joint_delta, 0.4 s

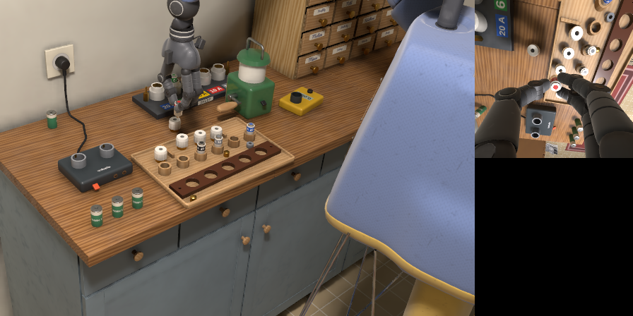R joints 123 11 -115 111 -61 24 19, 641 93 1004, 0 1 -100, -99 15 0, 11, tips 0 -18 176, 15 15 178, -15 17 178. Torso joints 628. Camera -201 1221 1817, 41 -71 -57, -83 -55 9

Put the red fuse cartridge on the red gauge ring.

R518587437502496500376489t500504499i500497499m500497499
